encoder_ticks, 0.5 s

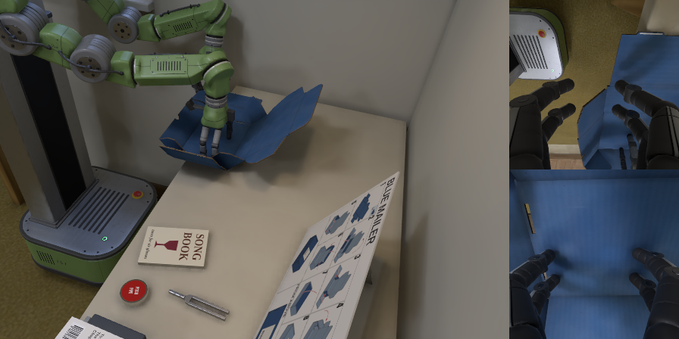R joints -18 17 36 41 38 -115 -35, 571 -40 17, 1 0 -100, -1 100 0, 95, tips 19 -56 147, 18 56 147, -18 56 146, -18 -56 146. L joints 13 -10 36 83 79 -147 -126, 448 204 40, 0 -32 -95, 100 1 0, 50, tips 18 33 147, 18 -33 147, -18 -33 147, -18 33 147. Torso joints 686. Base. Camera 922 -951 802, -18 72 -67, 95 30 6
1847,2245,2460,2514,2483,739,1651,95,19,-56,147,18,56,147,-18,56,146,-18,-56,146,2197,1934,2461,2992,2944,377,612,50,18,33,147,18,-33,147,-18,-33,147,-18,33,147,686,0,0,2048

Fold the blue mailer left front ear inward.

1846,2248,2448,2510,2476,751,1646,99,19,-56,147,18,60,147,-18,56,147,-18,-56,147,2145,2061,2437,2877,2972,441,630,50,18,33,147,18,-33,146,-18,-32,147,-18,33,147,685,0,0,2048
